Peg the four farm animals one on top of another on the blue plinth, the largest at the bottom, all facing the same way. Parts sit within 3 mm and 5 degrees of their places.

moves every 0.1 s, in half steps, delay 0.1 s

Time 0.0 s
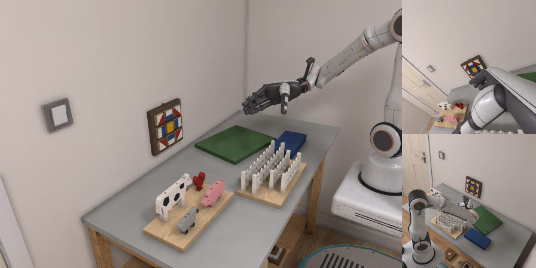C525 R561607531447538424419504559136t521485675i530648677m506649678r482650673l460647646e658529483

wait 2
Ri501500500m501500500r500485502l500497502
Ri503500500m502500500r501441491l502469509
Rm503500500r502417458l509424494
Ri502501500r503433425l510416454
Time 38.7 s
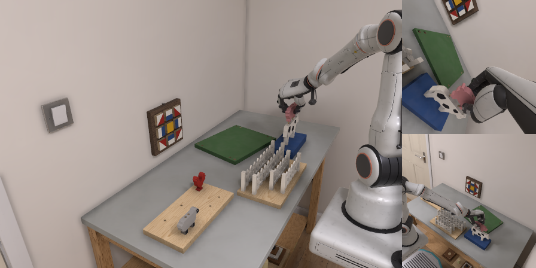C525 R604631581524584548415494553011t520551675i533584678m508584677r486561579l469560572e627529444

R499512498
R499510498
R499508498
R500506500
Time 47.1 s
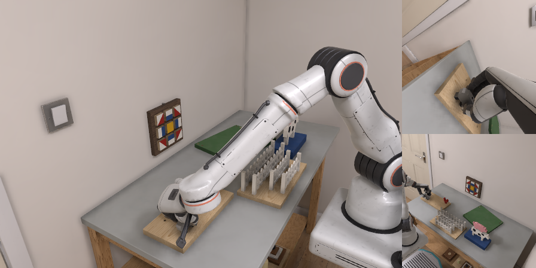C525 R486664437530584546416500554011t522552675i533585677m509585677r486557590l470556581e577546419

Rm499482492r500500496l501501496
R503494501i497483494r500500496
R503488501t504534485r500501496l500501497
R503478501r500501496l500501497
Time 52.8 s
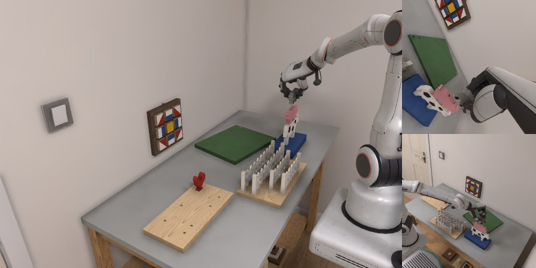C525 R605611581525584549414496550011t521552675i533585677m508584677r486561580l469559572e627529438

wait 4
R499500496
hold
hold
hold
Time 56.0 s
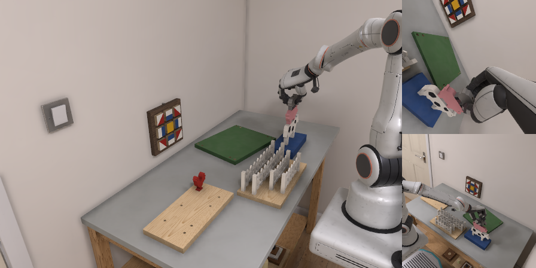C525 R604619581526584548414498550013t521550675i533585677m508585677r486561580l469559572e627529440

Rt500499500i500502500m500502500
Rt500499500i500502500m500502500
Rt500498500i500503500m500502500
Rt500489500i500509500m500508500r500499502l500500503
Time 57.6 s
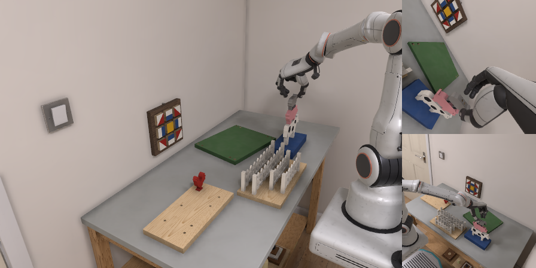C525 R601607579519591536416496554041t521535677i533598678m509598678r486557593l470555585e627529440

R476486484472510519500
R471488480471512520500
R467490475470514518500
R463494474469514516500
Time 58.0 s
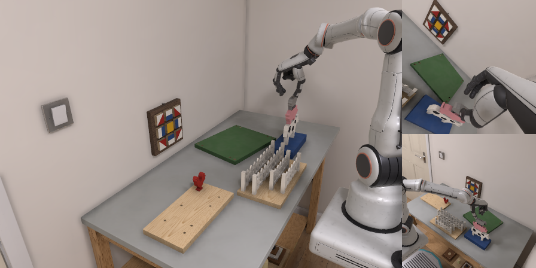C525 R595605574509598516421497561041t521535677i533598678m509598678r486557594l470555585e627529445

R459496471469514514500
R457498469469514514500
R454500468470514511500
R454502466469516510500
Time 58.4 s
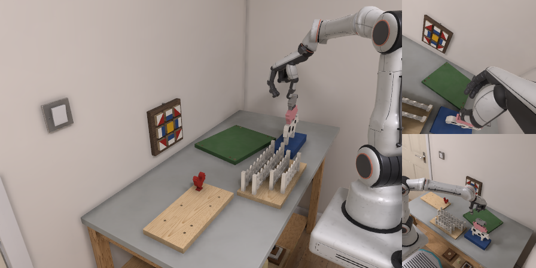C525 R585605566500600492428505570041t521535677i533598678m509598678r486557594l470555585e626530449

R451504465469516508500
R451506465468518506500
R449506464468518504500
R448508462470518503500
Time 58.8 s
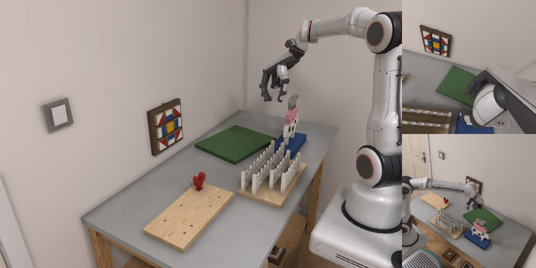C525 R573606557493595469438520576041t521535677i533598678m509598678r486557594l470555585e624531454

R448510462471520501500
R448512460471520501500
R446514460470520499500
R448514462470520497500
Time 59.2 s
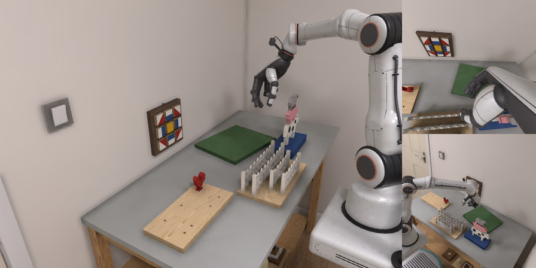C525 R561609547487586450450538578041t521535677i533598678m509598678r486557594l470555585e621532457

R448516460471522494500
R450514459473522494500
R452516460473522494500
R453518462474522491500
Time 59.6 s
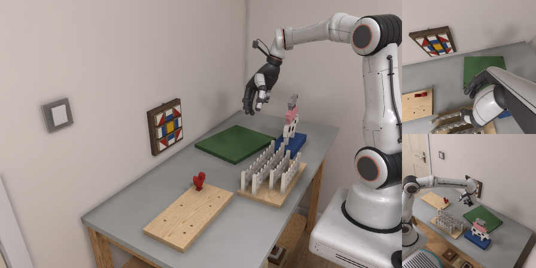C525 R548612537480572434468559574041t521535677i533598678m509598678r486557594l470555585e617533460

R453518462474522489500
R453518462474522489500
R455518464475524487500
R457518463477524486500
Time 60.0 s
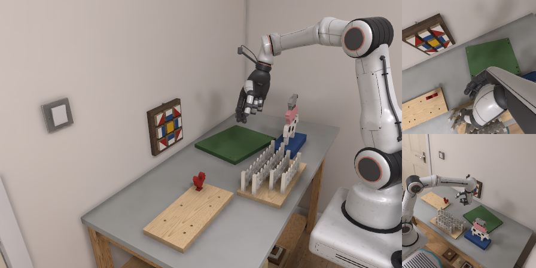C525 R539616529474562426485573566041t521535677i533598678m509598678r486557594l470555585e613535464

R460518464479522486500
R460520464478522484500
R460518466480524483500
R463518468480524483500
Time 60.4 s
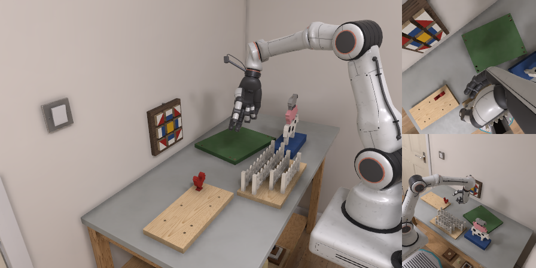C525 R529620521467553422506584555041t521535677i533598678m509598678r486557594l470555585e608537466

R465518469481522481500
R467520468481522481500
R468518470483524480500
R468518470483524478500
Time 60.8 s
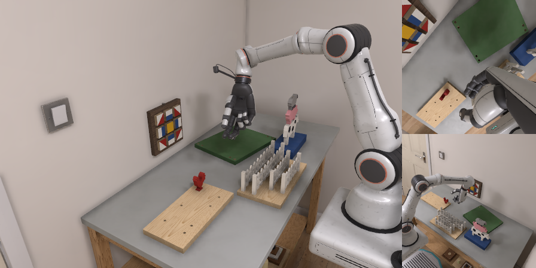C525 R521624514460548422528588539041t521535677i533598678m509598678r486557594l470555585e602539469

R470518472485522478500
R473518473487522477500
R473516475487524477500
R475516474487524477500
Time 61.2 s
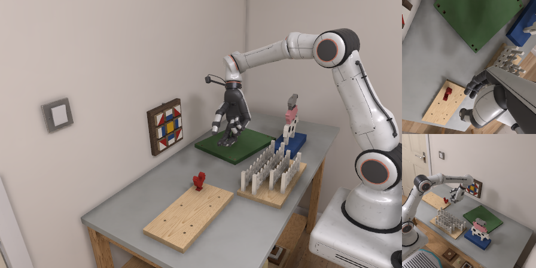C525 R513629508454547425552583520041t521535677i533598678m509598678r486557594l470555585e596543471

R475516474488522476500
R476516476490522476500
R479516479490522476500
R479516479490522474500
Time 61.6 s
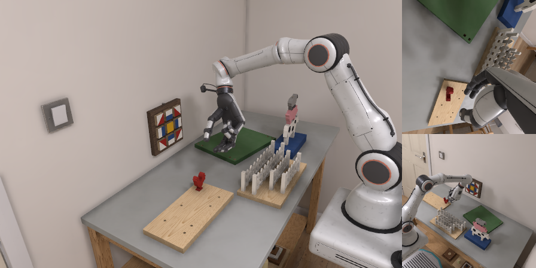C525 R508632504451551429568573506041t521535677i533598678m509598678r486557594l470555585e590546473

R479516479492522473500
R480514481494522473500
R482514483494522473500
R484514482494522475500
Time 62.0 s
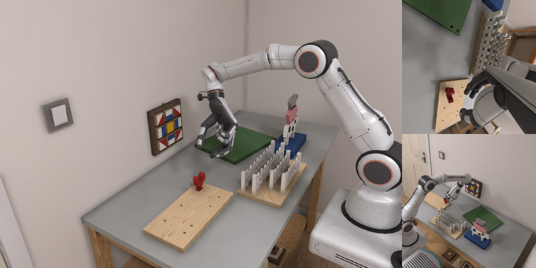C525 R503636500451558435582557489041t521535677i533598678m509598678r486557594l470555585e584551475

R484514482494522475500
R485512484496522472500
R485514486497520471500
R485512486498520473500
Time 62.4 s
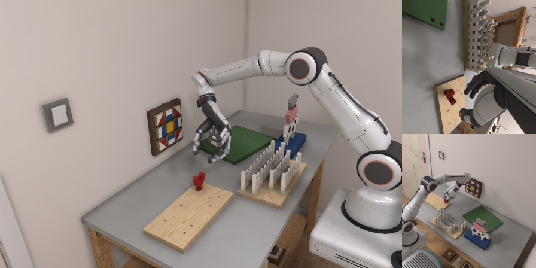C525 R499640497455568443589535471041t521535677i533598678m509598678r486557594l470555585e578556476

R487512485498522473500
R488512487498520473500
R488512489499520471500
R488512489499520471500
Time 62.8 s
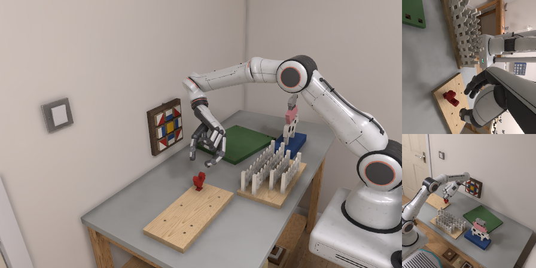C525 R496644494462578449589515457041t521535677i533598678m509598678r486557594l470555585e572563477

R489512491501520475500
R491514490502516479500
R494512494501512483500
R497512497501508489500
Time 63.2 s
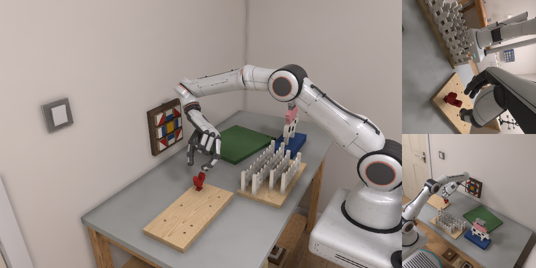C525 R495647493469583454585502447041t521535677i533598678m509598678r486557594l470555585e567569478

R499508498499504496500
R502504499
hold
R503500501500500500500
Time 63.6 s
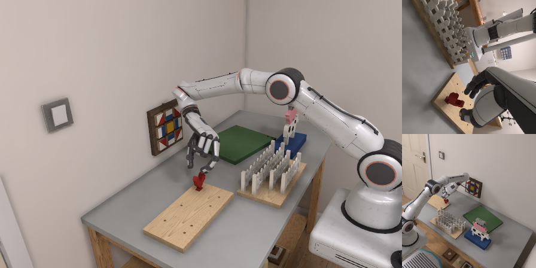C525 R494649493470584454584500446041t521535677i533598678m509598678r486557594l470555585e566571479

R502498499
hold
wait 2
R504498501
hold
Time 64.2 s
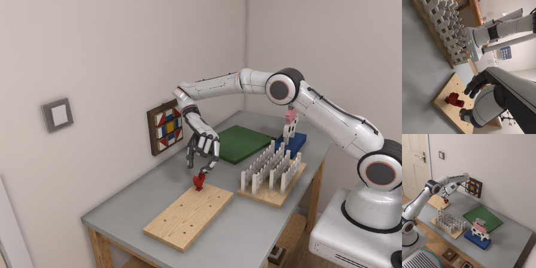C525 R494649493471584454584500446041t521535677i533598678m509598678r486557594l470555585e566571479

hold
hold
R503504495
R501512491t500503500i500496500m500498500
R501524489i500497500m500499500
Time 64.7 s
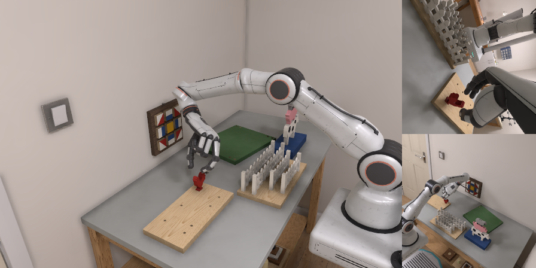C525 R494650492470584454584500446040t521536677i533597678m509597678r486557594l470555585e566570478

R501538491t501513497i499493498m500494498r500500497l500501497
R501548491t500504500i500495500m500496500r499500500l501500500
R502550493t500502501m500497501r500500501l500500501
R501542497t499499501i501497500m500498501
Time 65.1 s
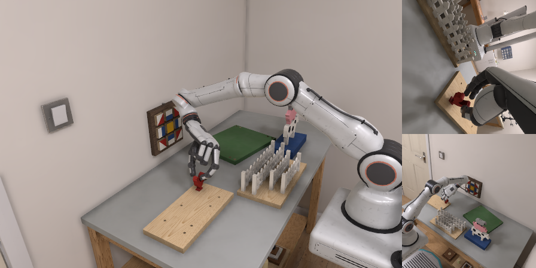C525 R494659490471584454584500446027t522543676i533591678m509593677r486557593l470556584e565573479

R502532499t500503500i500497500m500496500
R503518501t500507498i499495499m500496499r500500499l501500499
R502508499t502518495i499491498m499492497r500500496l501500496
R503502501t500501500i500499500m500499500r499500500l501500500
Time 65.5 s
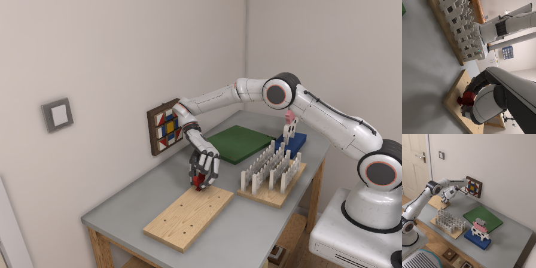C525 R494665490471584454584500446018t522548675i533586677m509588677r486557593l470556584e564574479

Rt500504499i500497499m500498499r500500498l500500498
Rt501512497i499493498m500494498r500500496l500500497
Rt503525490i498487495m499488495
Rt504532487i497484494m499485494r500500496l501501496
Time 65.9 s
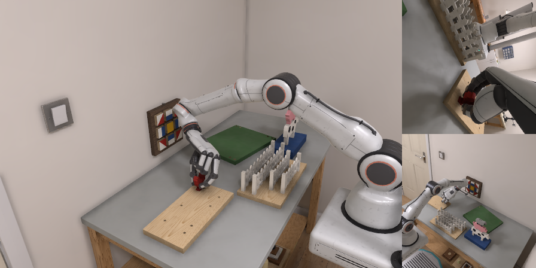C525 R494665491471584454584500446013t521550675i533584677m509586676r486557589l470556581e564574479

R502496499t504532487i497484494r500501496l501501497
R502490499t505532486i497482493m499484493r500501496l501501497
R502478499r500501496l500501497
R502468499r499501496l500501497
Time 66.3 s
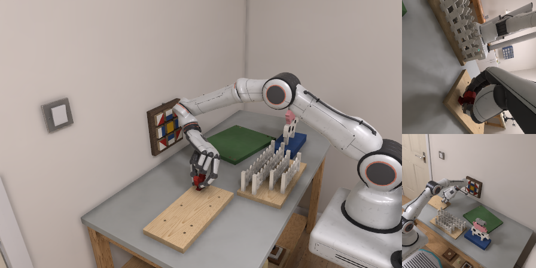C525 R494664491471584454584500446011t521552674i533584677m508585676r486558584l470557576e564574479

R501460497m500484493l500501497
R502458499i498481493r499502498l500501498
R502468499
R502478499
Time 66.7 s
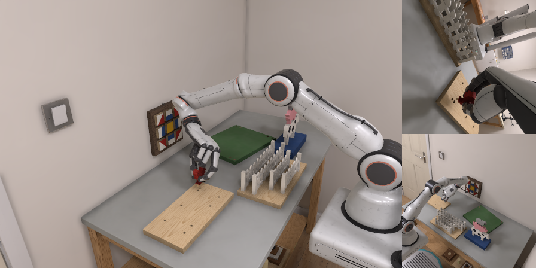C525 R494656491470584454584500446011t522552674i534584677m509585677r486559580l469559573e565571478

R502488499t504532487r500502499l500501499
hold
hold
hold
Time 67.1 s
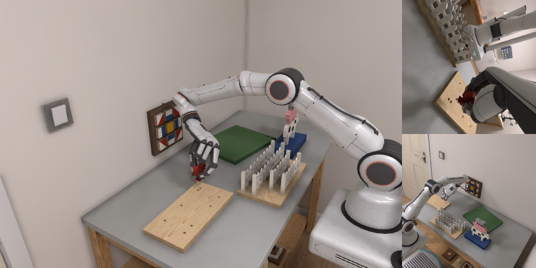C525 R494654490471584454584500446011t522552675i534584677m509585677r486561579l468560572e566571478

R504498499499498504500
R504498501500496508500
R505496503500492515500
R507498502500488521500
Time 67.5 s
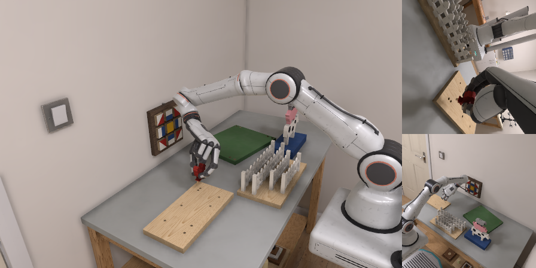C525 R494654491467582453586505449011t522552675i534584677m509585677r486561579l468560572e567568477

R509496503500484527500
R510494505501480529500
R511492507503480530500
R511492507503480530500
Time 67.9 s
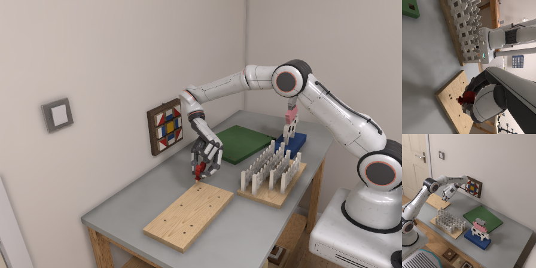C525 R495653491457574448589525461011t522552675i534584677m509585677r486561579l468560572e572561476

R513490507503478530500
R513490508505478530500
R514490510507478529500
R516488510506478527500
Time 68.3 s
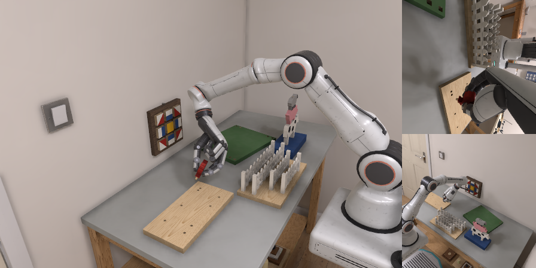C525 R497651493450564442586546477011t522552675i534584677m509585677r486561579l468560572e578555474

R516486510506478527500
R516484512509478529500
R517484514511478528500
R517482514510478526500
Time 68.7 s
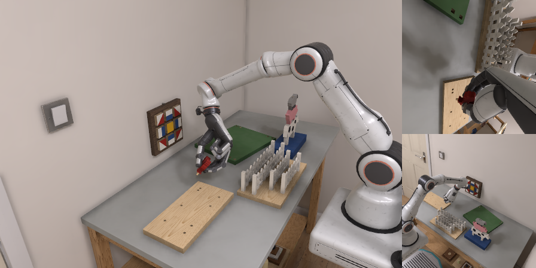C525 R500648495447557437577563492011t522552675i534584677m509585677r486561579l468560572e585549472

R517480514510476524500
R520480517512476524500
R522478516514478525500
R522476516513478523500
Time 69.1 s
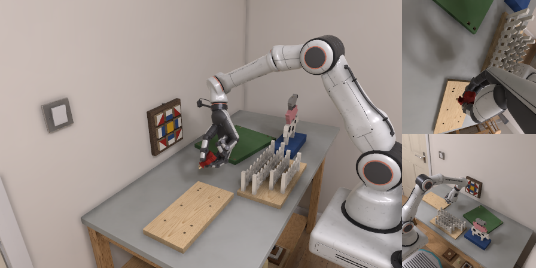C525 R504644498449552432563577511011t522552675i534584677m509585677r486561579l468560572e591544469

R523474520515476522500
R523476520515476522500
R527474521515476522500
R530472522517476522500
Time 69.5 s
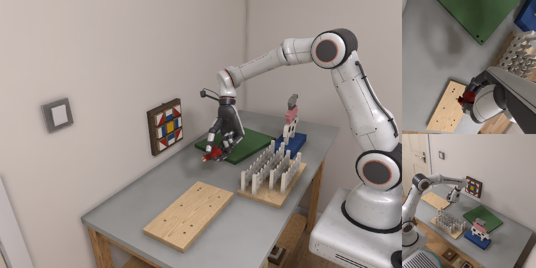C525 R509639502452550428544585530011t522552675i534584677m509585677r486561579l468560572e598540466

R528470523519476519500
R531468524520474519500
R533468525520474519500
R536466527520476519500
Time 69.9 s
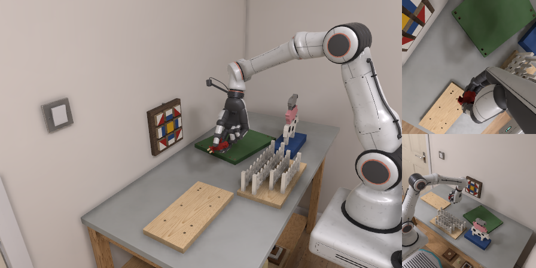C525 R515633508459554426523584549011t522552675i534584677m509585677r486561579l468560572e604536462

R536466527522476516500
R536466529523476514500
R539466530523476514500
R541464531523476512500
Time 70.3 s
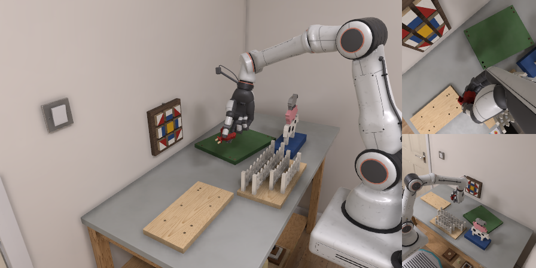C525 R523626514466561429502576565011t522552675i534584677m509585677r486561579l468560572e611533458

R542464533524476511500
R544464534526476511500
R546464534526476509500
R549462535527476506500t505532486i496481492
